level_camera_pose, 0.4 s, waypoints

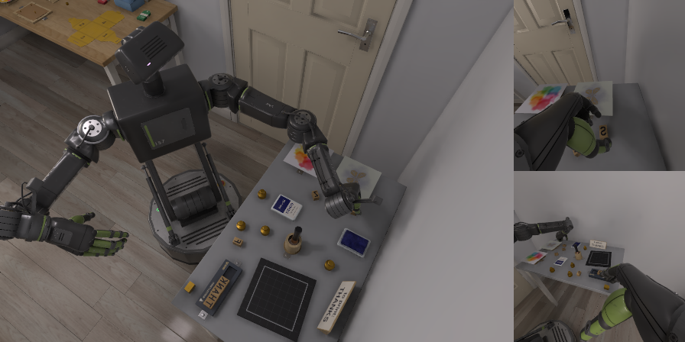R -394 819 355, 32 80 51, 85 0 -53, 96, tips 15 -12 123, 21 106 124, 4 106 125, -13 107 122, -28 104 102. L 343 1036 527, 44 90 -7, -14 -1 -99, 27, tips 15 -17 125, 15 -76 126, 7 -44 74, -10 -40 66, -22 -39 60. Base. Camera 1113, 0 84 54, 100 0 0
R401705339532580551585500447096t500500500i500500500m500500500r500500500l500500500 L586759382544590493486499401027t500500500i500500500m500500500r500500500l500500500 B500500500

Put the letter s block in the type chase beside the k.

L586764382544590493486499401028t500502500
